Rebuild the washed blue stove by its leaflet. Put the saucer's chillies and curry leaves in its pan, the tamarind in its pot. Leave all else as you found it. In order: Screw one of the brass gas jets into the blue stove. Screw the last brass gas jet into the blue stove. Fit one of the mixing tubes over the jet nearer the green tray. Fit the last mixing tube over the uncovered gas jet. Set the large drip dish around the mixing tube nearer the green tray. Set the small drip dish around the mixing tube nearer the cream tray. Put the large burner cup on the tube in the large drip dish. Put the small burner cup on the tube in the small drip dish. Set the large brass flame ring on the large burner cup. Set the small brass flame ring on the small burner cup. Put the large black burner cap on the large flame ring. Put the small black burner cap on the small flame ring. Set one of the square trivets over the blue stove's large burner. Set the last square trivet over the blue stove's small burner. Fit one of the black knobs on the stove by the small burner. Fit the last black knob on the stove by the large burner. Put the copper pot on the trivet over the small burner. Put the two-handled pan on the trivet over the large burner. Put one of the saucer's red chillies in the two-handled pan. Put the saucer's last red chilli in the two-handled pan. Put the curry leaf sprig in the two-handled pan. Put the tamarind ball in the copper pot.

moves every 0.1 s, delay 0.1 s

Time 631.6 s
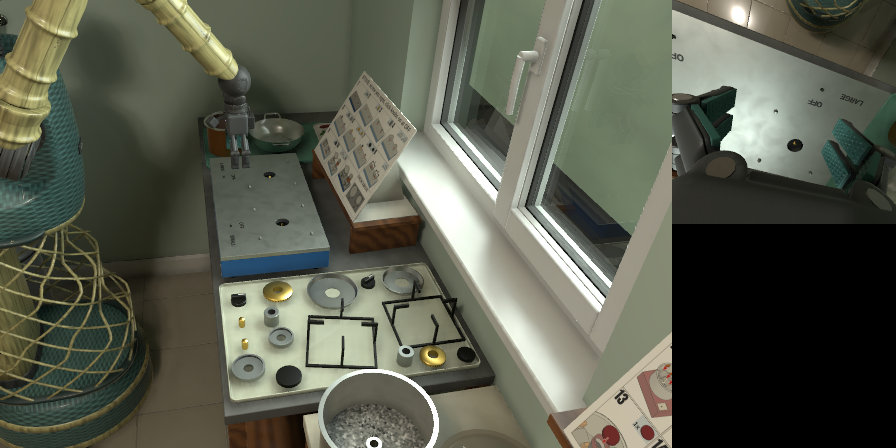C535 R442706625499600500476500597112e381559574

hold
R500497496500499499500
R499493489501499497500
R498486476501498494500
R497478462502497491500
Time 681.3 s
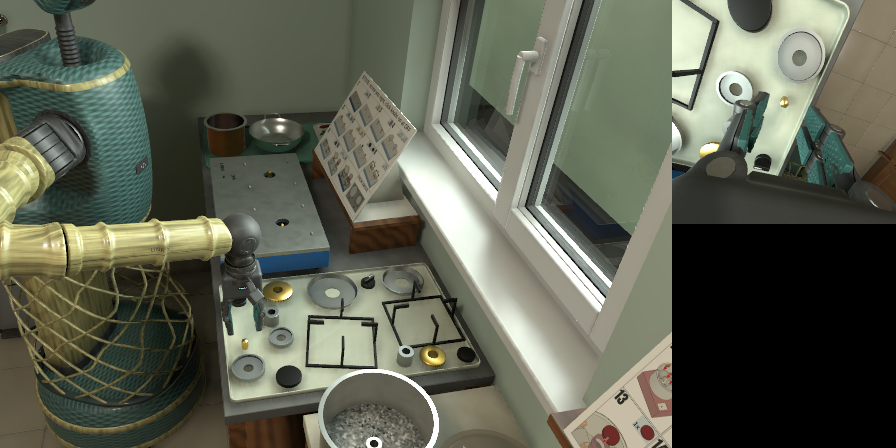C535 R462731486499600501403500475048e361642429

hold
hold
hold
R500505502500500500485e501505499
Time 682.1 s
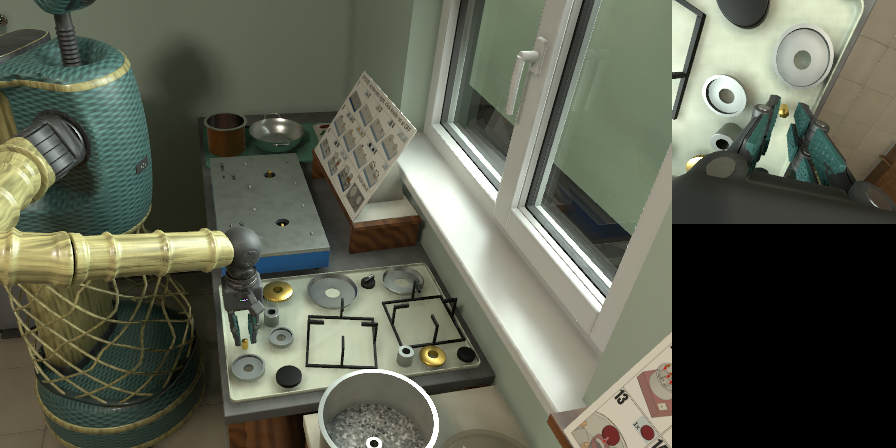C535 R462739486500600500403500475021e363644429

R500512500
R500506501
hold
R500499501
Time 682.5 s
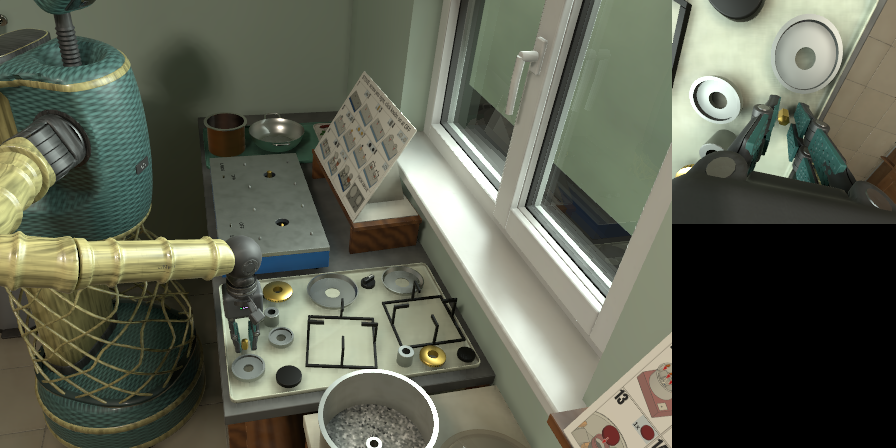C535 R462743486500600500403500475021e364645429

hold
R500500500500500500497
hold
R500499501500500500488
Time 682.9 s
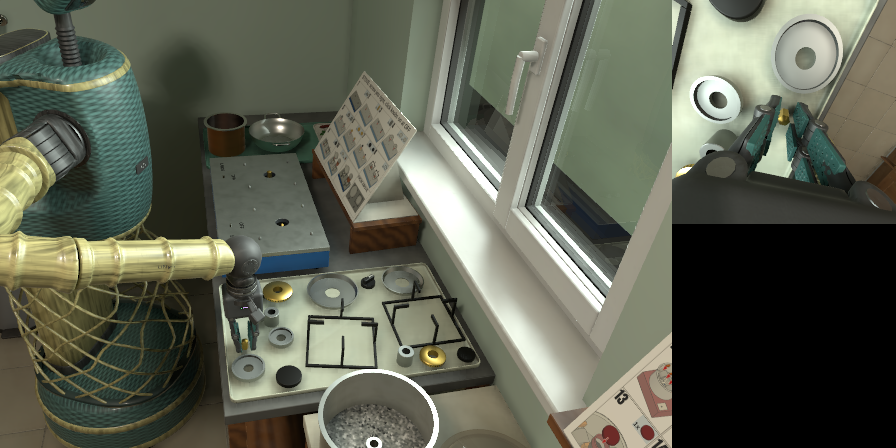C535 R462743486500600500403500475018e364645429

R500499501
hold
hold
R500500500500500500497
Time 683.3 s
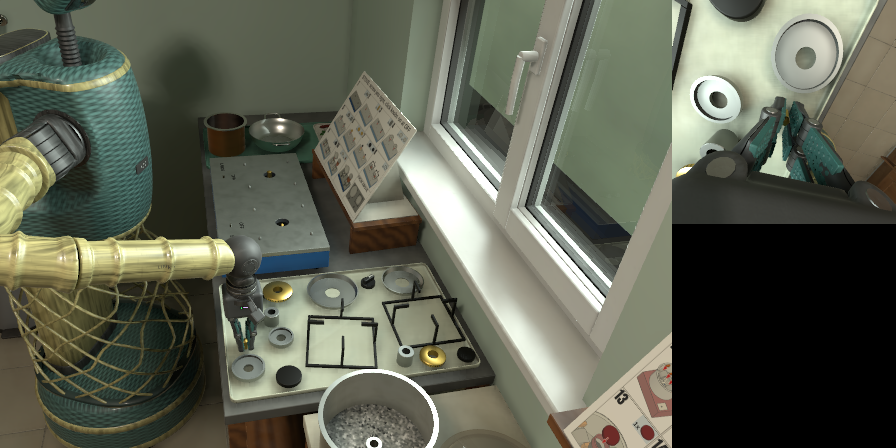C535 R462743486500600500403500475008e364645429

hold
R500499501
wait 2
R500491501
R500481502500499500500
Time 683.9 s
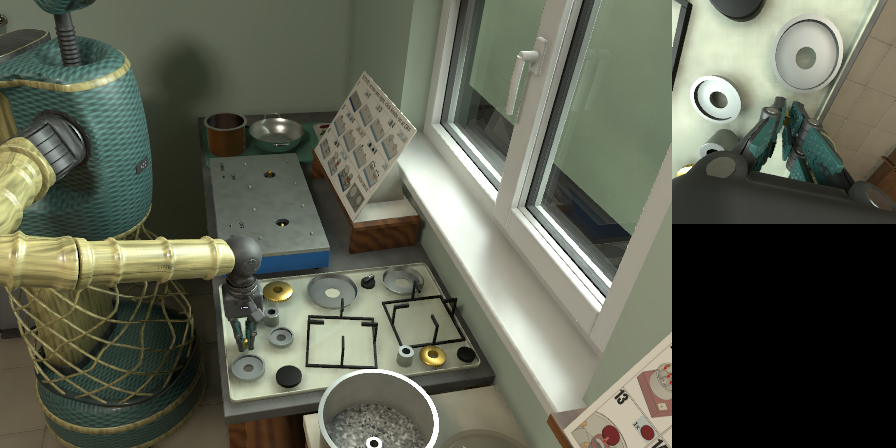C535 R462743486500600500403500475008e364645429

R502467511500494500500e498492501
R503459523500487500500
R506465539500478500500
R508477552500471500500
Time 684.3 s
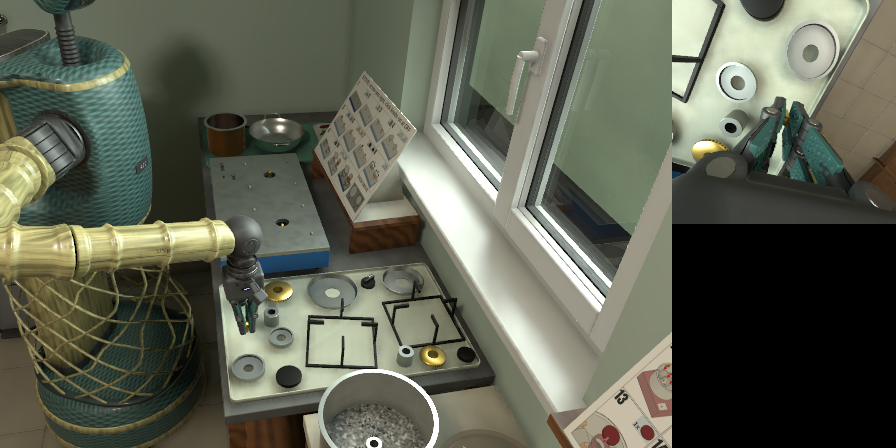C535 R463731490500600500406500466008e364641430

R509484559500467500500e541480518
R509486560500467500500e542482519
R509487559500466500500e544483522
R509486559500466500500e544484524
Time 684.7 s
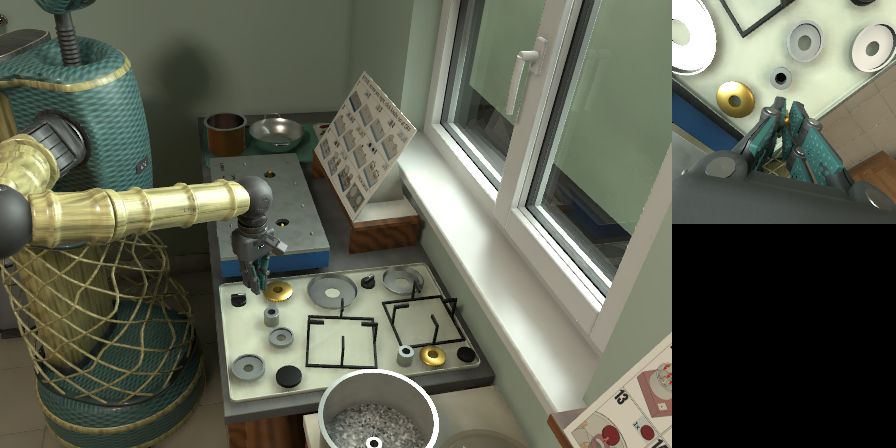C535 R466722517500600500435500424008e384630439

R509486560500467500500e543486525
R509487559501467500500e543487528
R509487558501467500500e542488530
R509487559501466500500e542489533
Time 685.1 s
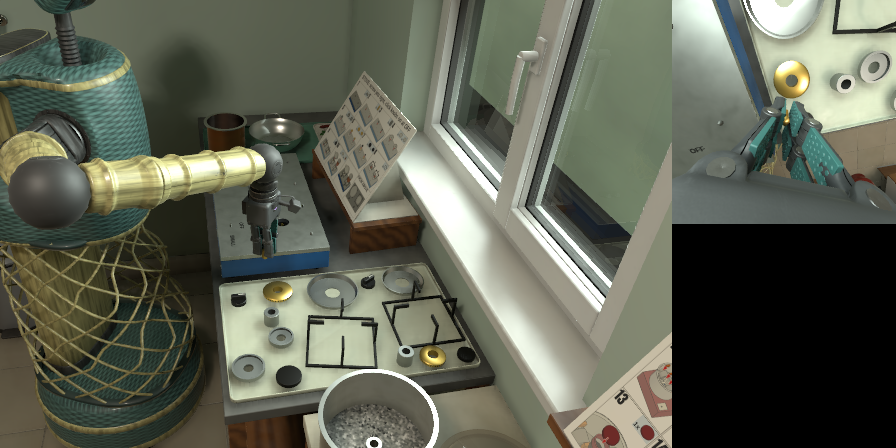C535 R470716542500600499480499402008e403624452

R509488559501466500500e541492534
R509490557501468500500e540495535
R507502547500474500500e536502530
R505516535500480500500
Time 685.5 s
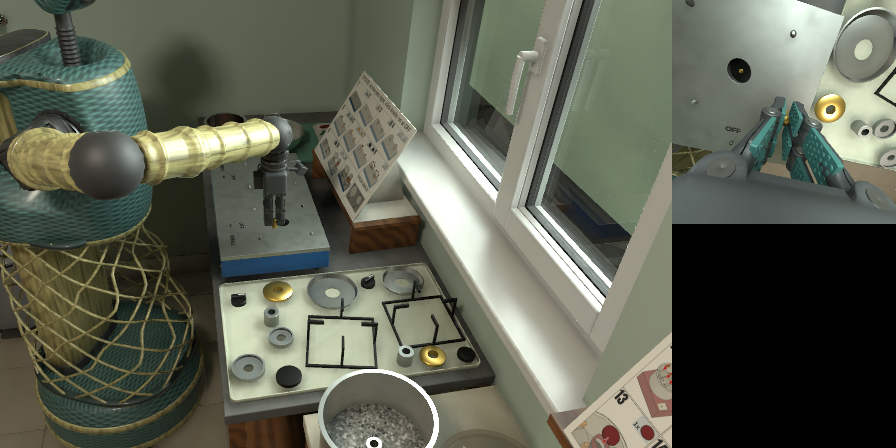C535 R473711563500600500523500403008e417621463

R503522519501488500500
R501520508
R500511501
R500504500
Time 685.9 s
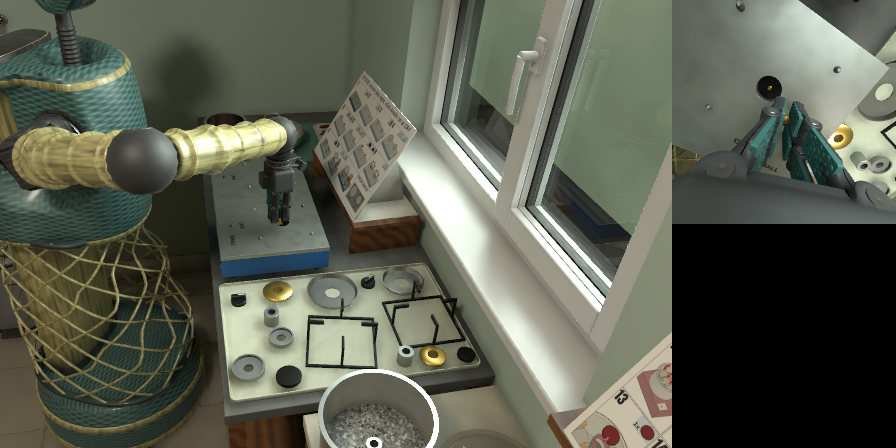C535 R475720573499600500541500409008e426624470

hold
hold
R500501504
R501503509
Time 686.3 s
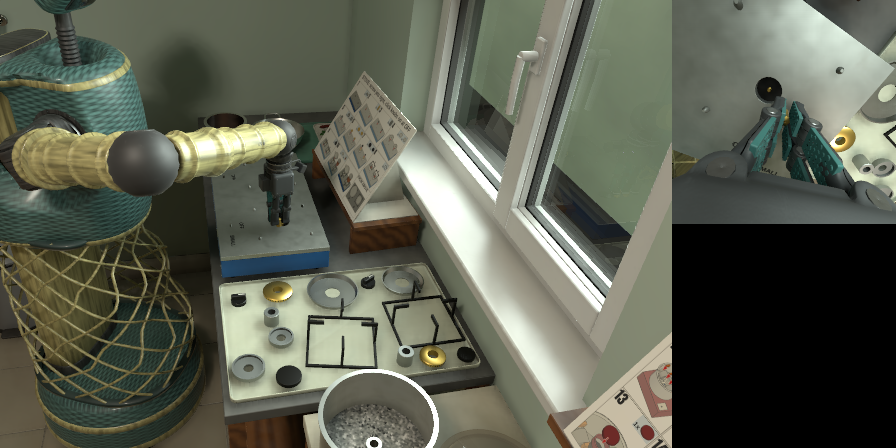C535 R475720574500600500541500409008e427625471

R503505515e512503512
R504506519e514504514
R504505517e512502513
R502503512e508500509
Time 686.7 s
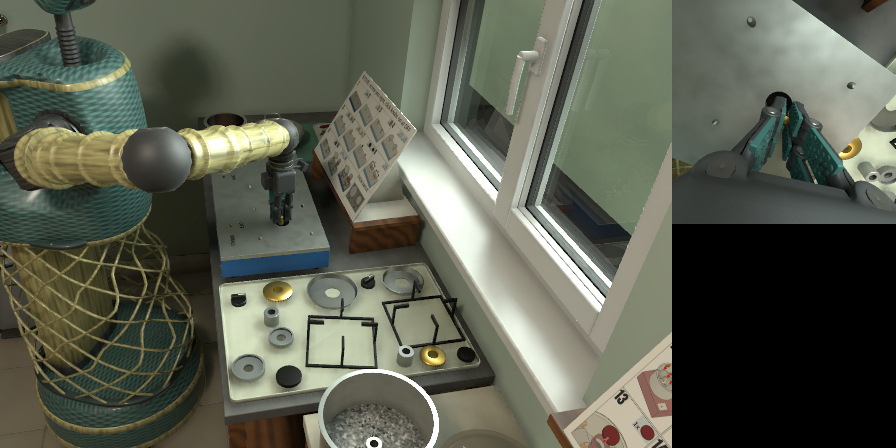C535 R476722580499600500541500409008e431625475

R501501506e504500505
R500500502e501500501
hold
hold
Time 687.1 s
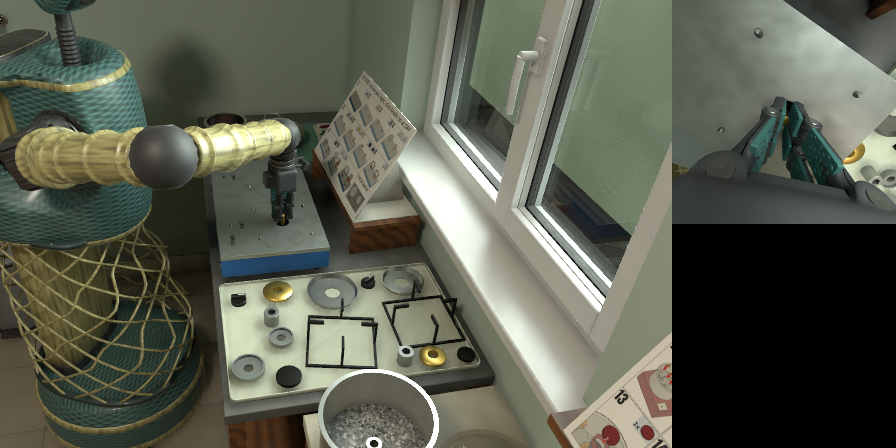C535 R477723582500600500541500409008e433626478

hold
R500502501
R500503501
R500504501
R500504500
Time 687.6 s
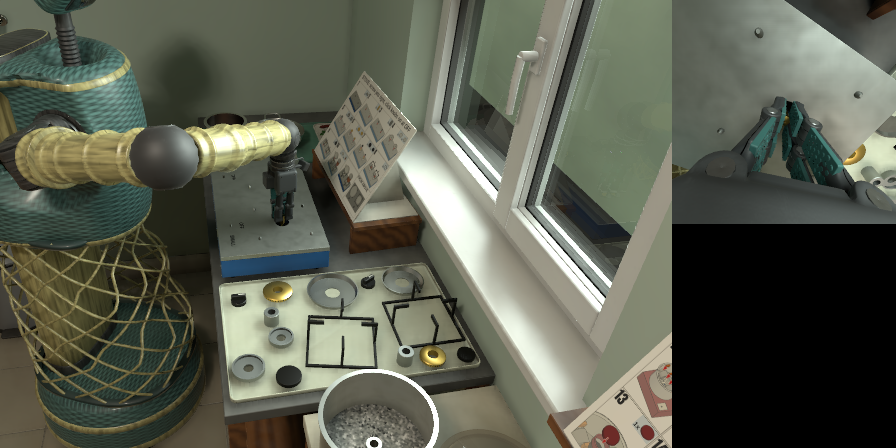C535 R477724582500600500541500409008e433626478

R500505500
R500506501
R500505501
R500500501
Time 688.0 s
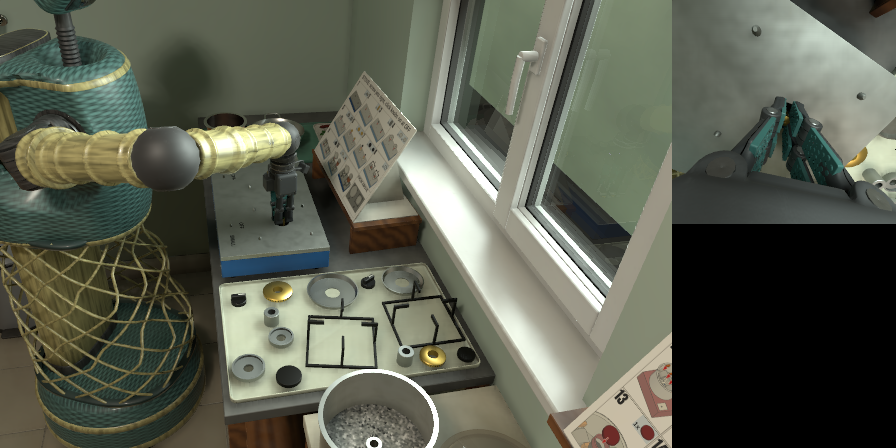C535 R477725582499600500541500409008e434626478

hold
hold
hold
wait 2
R499500501500521499500
